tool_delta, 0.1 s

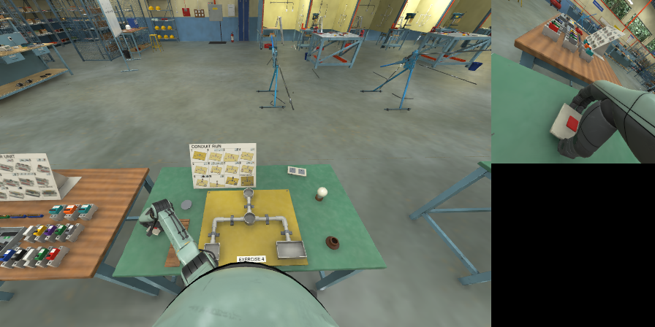R -497 883 393, 0 100 0, -95 0 31, 69, tips 20 11 149, 30 99 150, 9 99 150, -13 49 74. Base. Head 0 45. Camera 891, 0 71 71, 100 0 0

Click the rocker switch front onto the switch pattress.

R500500490500500500485t501524498i499487499m500487498r500501497 B500500500
